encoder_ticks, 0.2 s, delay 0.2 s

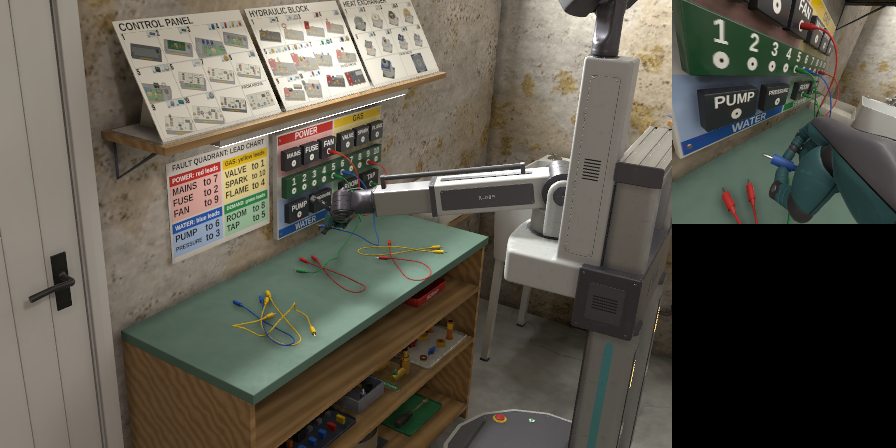R joints -19 79 146 -53 -67 119, 762 90 119, 46 -4 -89, 22 -96 16, 0, tips 18 35 105, 19 57 104, 7 32 70, -8 29 65, -17 31 57. Torso joints 688. Base. Camera -427 1977 1027, 48 -79 -37, -85 -53 2
1833,2952,146,1443,1282,3404,0,18,35,105,19,57,104,7,32,70,-8,29,65,-17,31,57,688,0,0,2048

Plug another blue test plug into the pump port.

1844,2966,226,1414,1137,3498,0,18,39,102,20,51,101,7,32,71,-8,29,63,-16,31,58,688,0,0,2048
